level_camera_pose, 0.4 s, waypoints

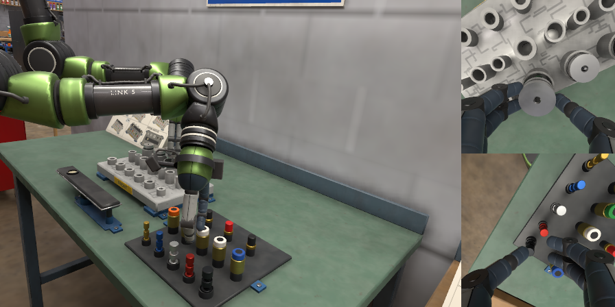R -40 319 520, 0 100 0, 7 0 100, 23, tips 0 -20 145, 12 19 146, -12 19 146. L -150 330 990, -4 100 -5, -20 4 98, 37, tips 0 28 145, 12 -27 147, -12 -26 146. Base. Camera 440, 3 32 95, 100 -9 0
R490580380500600500507500600023t500500500i500500500m500500500 L463583498496600495480504598037t500500500i500500500m500500500 B500500500

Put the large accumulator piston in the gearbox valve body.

L462585498496600495480504598022t500487497i500513497m500509498
